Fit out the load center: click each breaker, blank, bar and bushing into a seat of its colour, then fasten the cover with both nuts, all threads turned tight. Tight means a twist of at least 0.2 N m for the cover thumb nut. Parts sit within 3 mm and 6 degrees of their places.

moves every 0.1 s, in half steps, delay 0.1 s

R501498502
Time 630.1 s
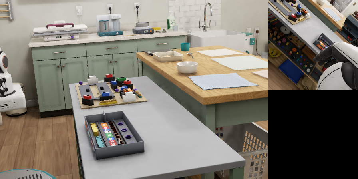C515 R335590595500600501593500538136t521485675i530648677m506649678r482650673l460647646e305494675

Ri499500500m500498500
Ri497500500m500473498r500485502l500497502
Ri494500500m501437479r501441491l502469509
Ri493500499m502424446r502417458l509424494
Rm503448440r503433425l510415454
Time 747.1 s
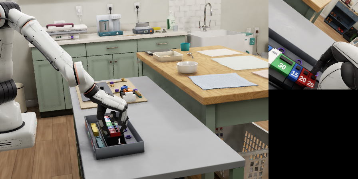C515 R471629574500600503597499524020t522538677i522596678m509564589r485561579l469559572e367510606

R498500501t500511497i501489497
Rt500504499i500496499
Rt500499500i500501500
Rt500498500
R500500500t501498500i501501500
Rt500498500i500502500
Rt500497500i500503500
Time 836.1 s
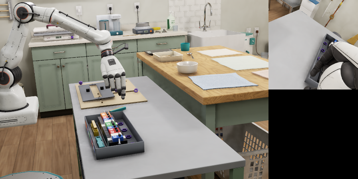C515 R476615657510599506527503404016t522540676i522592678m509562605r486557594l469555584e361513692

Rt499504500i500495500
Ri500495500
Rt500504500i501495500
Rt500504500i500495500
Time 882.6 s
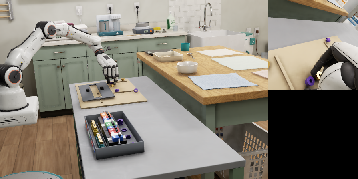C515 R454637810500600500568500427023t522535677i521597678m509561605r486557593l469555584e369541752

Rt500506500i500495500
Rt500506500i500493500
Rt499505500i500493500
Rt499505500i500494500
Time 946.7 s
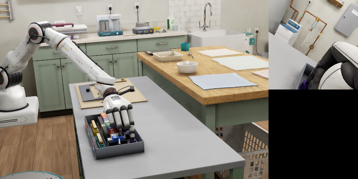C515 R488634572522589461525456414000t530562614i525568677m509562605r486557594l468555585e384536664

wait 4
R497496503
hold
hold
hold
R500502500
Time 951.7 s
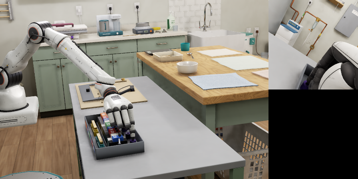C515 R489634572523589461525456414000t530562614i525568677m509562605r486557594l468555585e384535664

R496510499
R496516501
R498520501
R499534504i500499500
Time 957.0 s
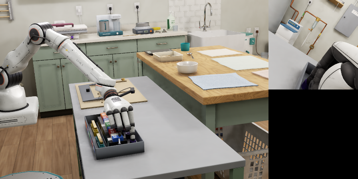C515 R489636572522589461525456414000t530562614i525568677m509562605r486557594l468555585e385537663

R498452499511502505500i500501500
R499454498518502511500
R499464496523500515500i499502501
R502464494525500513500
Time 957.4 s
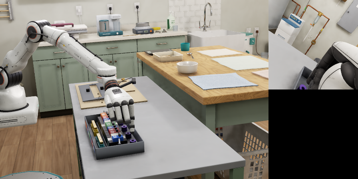C515 R488628572516594470526467409000t530562614i525565676m509562605r486557594l468555585e383534664

R501464496529502514500i499503501
R501464496529502516500
R501464496527500516500
R501464498525500513500
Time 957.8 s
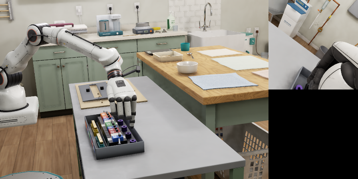C515 R489621571505599490527489404000t530562614i524568677m509562605r486557594l468555585e384537660

R498476501516500509500
hold
R498498501
hold
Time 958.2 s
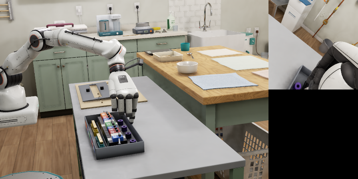C515 R489617572500600500527500404000t530562614i524568677m509562605r486557594l468555585e387543656

hold
Rt499501509i499510503
Rt497493536i496535506
Rt494462558i497560503l501500500
Rt493429548i499557498
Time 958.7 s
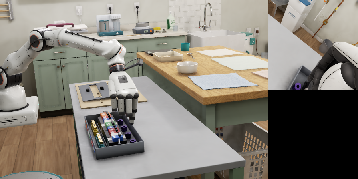C515 R489617572500600500527500404000t529562629i523582681m509562605r486557594l468555585e387543656

Rt495437523i501544494l501500500
Rt497461501
Rt499486497i500514496
Rl501501500
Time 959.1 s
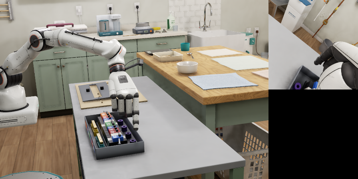C515 R489617572500600500527500404092t522490677i522644678m509562605r486557594l469555585e387543656

hold
R497494503t500502501i499497501
R495476511500496500500t500504501
R491458525500492500500t500504501
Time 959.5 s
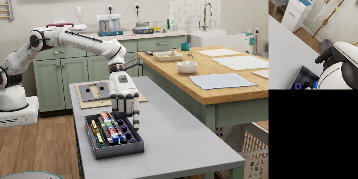C515 R489617572500600500527500404098t521484675i522646677m509562605r486557594l470556585e387543656

R482460557500488500500t500504501i500496501
R471482590500486500500t500502500i501500500
R466496611498482499500t500504501i500497501m500500499r500500499l500500499
R463502622500478500500t500500501i500505499m500501500r499500500l501500500
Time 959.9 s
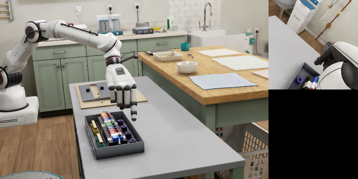C515 R485611583500600499535499406089t521489676i521639679m509562605r486557594l470556585e380531663

R462506626502476501500t500498500
R462508626502474501500t500498499m500500501r500500501
R462508624501474502500i500501500
R462508624501474502500
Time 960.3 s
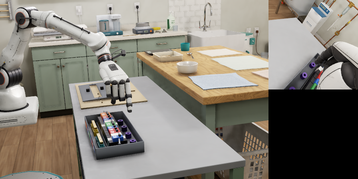C515 R477612610501600498552498414092t521489677i521643678m509562605r486557594l470556585e365517677

R462508624502472501500
R462508626504470501500t500499500
R464508625504470501500
R463508627502468501500
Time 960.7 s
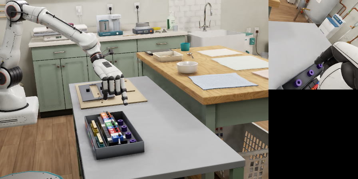C515 R469614637502600497568497427091t521490676i521642678m509562606r486557594l470556585e351509687

R464508625502468501500
R464508625504468501500
R465508623503468503500
R464508625503468503500
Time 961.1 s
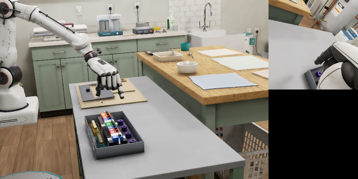C515 R461616664503600497584496445091t521489677i521642678m509562606r486557594l470556585e338506693

R464510625504468501500
R463510627504468501500
R464510625504470501500
R463510627504470501500
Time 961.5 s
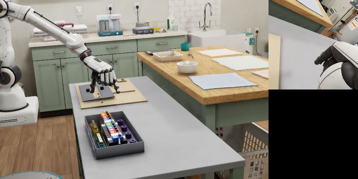C515 R452619691503600497594496466091t521489677i521642678m509562606r486557594l470556585e328505696

R465510627504470501500
R465510629504470501500
R466510625504470501500
R464510625504472501500
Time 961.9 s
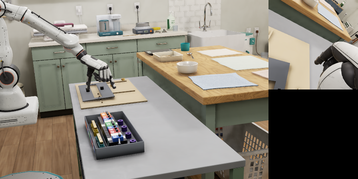C515 R444621718504600498599495488091t521489677i521642678m509562606r486557594l470556585e323505695

R463510627504474501500
R464510625504476501500
R467508622504478501500
R469508614504480501500
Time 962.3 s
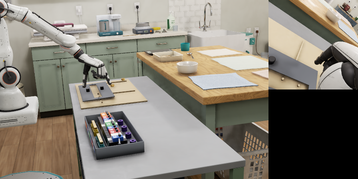C515 R436623745505600498600495507091t521489677i521642678m509562606r486557594l470556585e325505695

R474510597504484501500
R478510581504486501500
R486514558
R492518537502496501500
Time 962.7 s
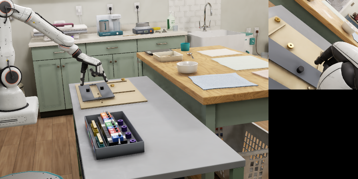C515 R430625766505600499598495520091t521489677i521642678m509562606r486557594l470556585e330505700

R497514518
R501504504504498501500
hold
hold
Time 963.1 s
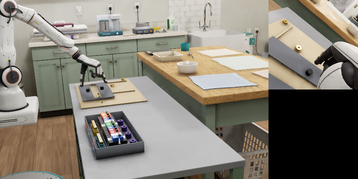C515 R428628771505600500597495522091t521489677i521642678m509562606r486557594l470556585e333505702

hold
hold
R501498498
R501498496
hold
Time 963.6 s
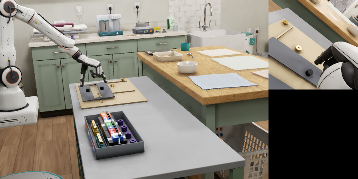C515 R429628771504600501597495522091t521489677i521642678m509562606r486557594l470556585e333505702

hold
R501500498
hold
R501502498
R500512500499500502500
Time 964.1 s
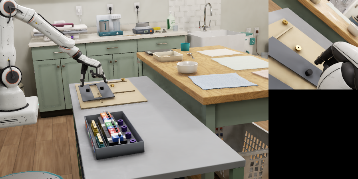C515 R429628771505600501597495522091t521489677i521642678m509562606r486557594l470556585e333505702

R500524500t500504500i500497500
R500530500t500504501i500498501m500500499r500500499l500500499
R499528498t500501500i500503499m500500499r500500499l500499500
R499522498t500501500i500504499l500499500
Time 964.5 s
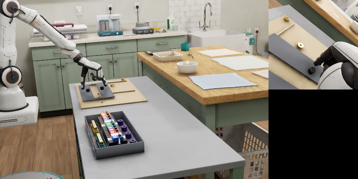C515 R429634771503600500598497522086t521493677i521638679m509562605r486557594l470556584e335506705

R500514500t500506501i500496501m500500498r500500498l500500499
Rt500501500i500497500m500500501r500500501l500501500
R499500498t500503501i500497501m500499500r499500500l500501499
Rt500497499i500504499m500500501r500500501l501500501
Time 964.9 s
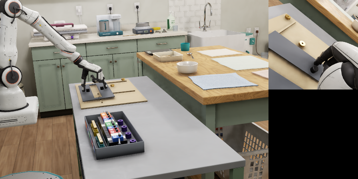C515 R429636772504600501598496522083t522495678i521637679m509562605r486557593l469556584e337506707

Rt500501499i500499499
Ri500499499
Rt500503499i500502498
Rt500504500i500510498
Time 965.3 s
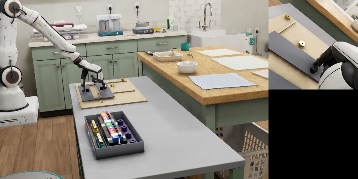C515 R429636771504600501598496522079t522496677i521632681m509562605r486557594l470555585e337506706

Rt500505500
Rt500502500
Rt500507501i500498501m500500499r500500499l500500499
Rt500512501i500491502m500500496r500500496l500500496
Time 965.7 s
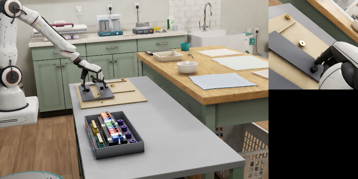C515 R429636771504600501598496522080t522500676i521641679m509562605r486557594l470555585e337506706

Rt500516501i500486503m500500495l501500496
Rm500500495r500500496l501501496
Rt500512500i500488501m500500496r500500496l501501496
Rm500500496r500500496
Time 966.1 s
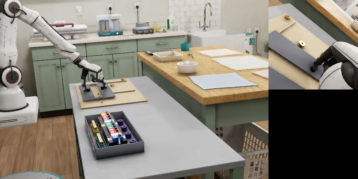C515 R429636771504600501597496522072t522505677i521635680m509562599r486557589l470556580e337506706

Rt500513500m500500496r500501496l500501497
Rm500500496r500501496l500501497
Rm500500496r499501496l500501497
R501488496m500500496r499501497l500501497
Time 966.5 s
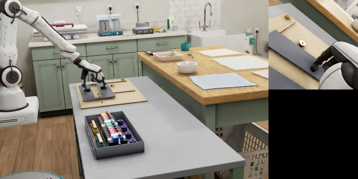C515 R429636771503600501598497522071t522506677i521634679m509562595r486557584l470557576e337506706

R503464488
R506446471500500500500m500501497r500502498l500501498
R510444439
R518456412
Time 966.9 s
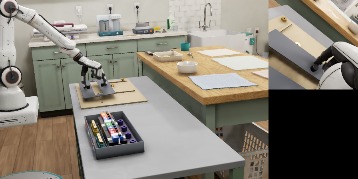C515 R430629767503600500598497522071t522506677i521635679m509563590r486559580l469559573e334505703

R522470396m500501500r499502499l500501500
R521480394
R520484398
R519484406498500501500
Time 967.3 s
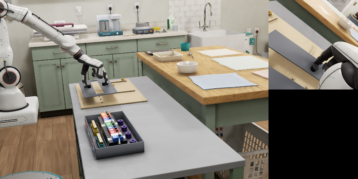C515 R434624745503600501597497522072t521506677i521635679m509564589r485561580l468560572e324505695

R518484410
R518484410
R518484410
R519484408
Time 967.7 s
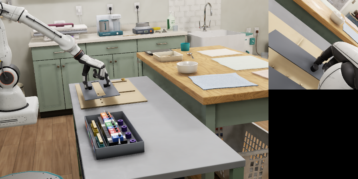C515 R439621726503600501598497522072t521506677i521635679m509564589r485561580l468560572e320505694

R519484401
R520484396498498501500
R521484392
R522484390
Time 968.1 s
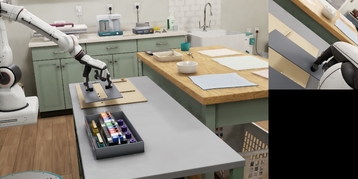C515 R443618705502600501597498523072t521506677i521635679m509564589r485561580l468560572e320505696

R521486392
R522488390498500501500
R521492392
R520496389
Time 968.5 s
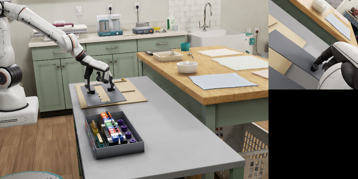C515 R448615681502600501597498523072t521506677i521635679m509564589r485561580l468560572e327505695

R519498393498500501500
R521498394
R523498394
R521498392
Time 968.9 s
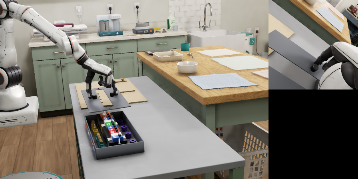C515 R453615658501600501597499523072t521506677i521635679m509564589r485561580l468560572e338506689

R519496391
R521496394498500499500
R520498396
R521498392498500501500
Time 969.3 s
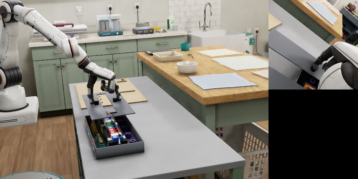C515 R458615634501600501597499524072t521506677i521635679m509564589r485561580l468560572e349510678

R521496394
R521496394
R520498398
R516502409
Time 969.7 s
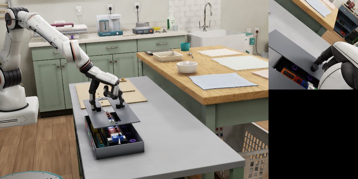C515 R463615611499600501597500524072t521506677i521635679m509564589r485561580l468560572e359517665

R514508427
R509516453
R504520476
R500510492
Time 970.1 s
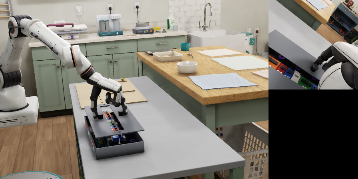C515 R466618597499600501597500524072t521506677i521635679m509564589r485561580l468560572e365526654

R498500499498500499500
hold
hold
R499496502
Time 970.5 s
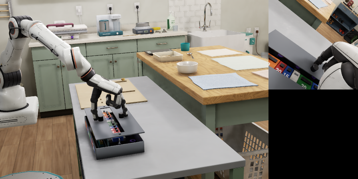C515 R466619596500600500597500524072t521506677i521635679m509564589r485561580l468560572e366527653

hold
R497502503
R493510502
R493512502498500499500
R496508501
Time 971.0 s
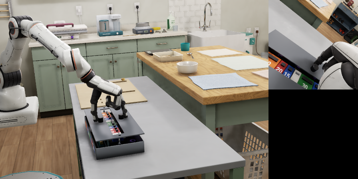C515 R466621596500600500597500524072t521506677i521635679m509564589r485561580l468560572e366527653

R499502502
R498504501
R498506501
R498506501
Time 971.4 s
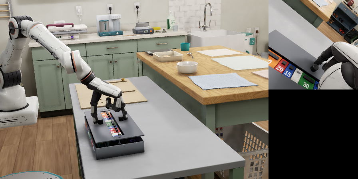C515 R466623596500600500597500524072t521506677i521635679m509564589r485561580l468560572e366527653

R499502502
hold
R498496501
R498496501
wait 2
